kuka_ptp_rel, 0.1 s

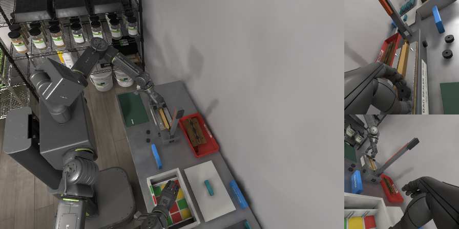R joints 119 118 -121 125 124 -47 -56, 365 -340 1042, 31 33 -89, 61 65 45, 81, tips 13 -11 103, 18 89 104, 3 89 105, -11 90 102, -24 88 86. L joints 103 61 -127 109 98 -29 -15, 488 213 934, -1 1 -100, -58 81 1, 31, tips 13 -18 104, 20 -61 105, 6 -61 105, -8 -34 54, -18 -33 47. Torso joints 758. Base. Camera 233 -575 1978, 26 54 -80, 93 -35 7

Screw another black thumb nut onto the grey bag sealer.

R: PTP_REL {A1 0.00, A2 -0.03, A3 0.41, A4 0.04, A5 0.03, A6 -0.23, A7 0.33}
L: PTP_REL {A1 -3.16, A2 0.89, A3 4.09, A4 2.69, A5 -10.93, A6 -5.42, A7 15.96}
L: GRIP(31.3)
SET_torso({t1 -2.2})
